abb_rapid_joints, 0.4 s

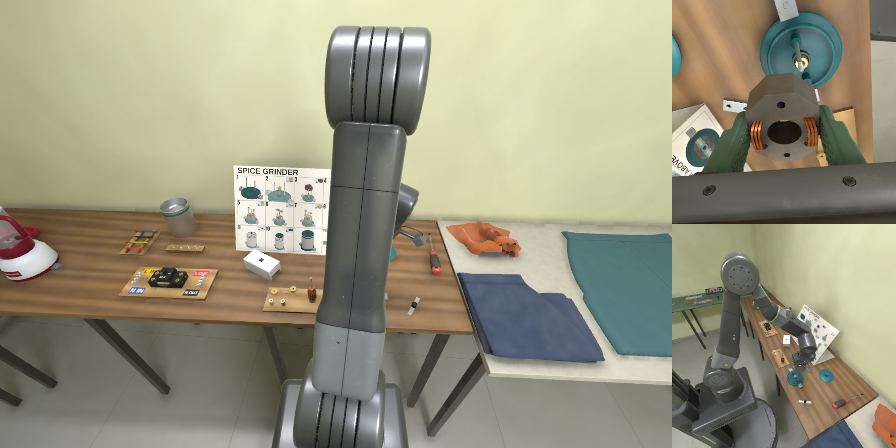R joints 9 32 101 19 48 -98, 462 -70 145, 6 24 -97, -97 23 0, 54. Torso joints 487. Base. Camera -83 2 738, 76 3 -64, 4 -100 0
MoveAbsJ [8.8,32.0,100.6,19.1,47.7,-98.3], vmax, fine, tool0;
g_MoveTo 53.6;
Set_torso [486.9];
Set_base [0.0,0.0,0.0];

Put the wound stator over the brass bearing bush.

MoveAbsJ [8.0,31.9,102.9,18.8,48.4,-110.0], vmax, fine, tool0;
g_MoveTo 45.6;
Set_base [0.1,0.0,0.0];
